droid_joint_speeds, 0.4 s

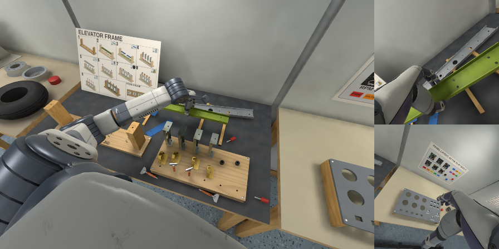R joints 118 89 -68 107 -86 103 -161, 392 -470 556, 0 0 -100, 100 0 0, 96, tips 15 -12 123, 21 106 124, 4 106 125, -13 107 122, -28 104 102. L joints 22 47 -29 106 25 -75 49, 560 330 132, 1 0 -100, -96 -27 -1, 40, tips 15 -19 124, 24 -73 125, 6 -74 125, -10 -42 56, -22 -42 51. Torso joints 854. Base. Camera 113 42 698, 51 34 -79, 56 -83 0

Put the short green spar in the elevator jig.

[0.00, 0.00, 0.00, 0.00, 0.00, 0.00, 0.00, 0.00, 0.000, 0.000, 0.000, 0.000, 0.000, 0.000, 0.000, 0.000, 0.000, 0.000, 0.000, 0.000, 0.000, 0.000, 0.000, -0.44, 0.70, 0.43, 0.25, 0.54, 0.27, -0.03, 0.74, 0.000, 0.000, 0.000, 0.000, 0.000, 0.000, 0.000, 0.000, 0.000, 0.000, 0.000, 0.000, 0.000, 0.000, 0.000, -0.001, 0.000, 0.000, 0.000]
